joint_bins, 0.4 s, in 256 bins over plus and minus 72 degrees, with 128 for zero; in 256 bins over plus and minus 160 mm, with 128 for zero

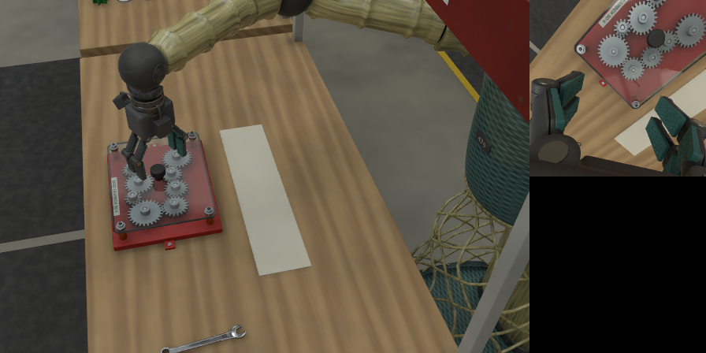R joints 101 22 88 67 98 96 105, 916 -69 223, 0 0 -100, -86 -51 0, 90. Torso joints 619. Base. Camera 904 878 1090, -16 -69 -71, -98 22 0

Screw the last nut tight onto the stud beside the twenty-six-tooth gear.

128 129 128 129 128 128 127 206 128 128 128 128
